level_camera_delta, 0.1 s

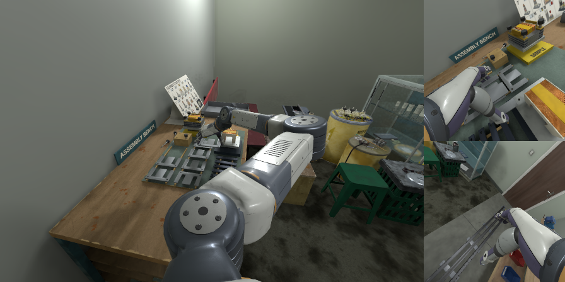R 570 281 -19, 0 100 0, 99 0 12, 96, tips 15 -12 123, 21 106 124, 4 106 125, -13 107 122, -28 104 102. L -3 463 754, 7 97 24, 93 3 -36, 96, tips 16 9 123, 24 -128 112, 4 -109 127, -13 -106 122, -34 -112 97. Base. Head 83 31. Camera 557, 0 52 85, 100 0 0

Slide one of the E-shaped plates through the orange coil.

R500500499 L547500493500500500500t499493501i499500500m500504501r501504501l499497497 B500500500
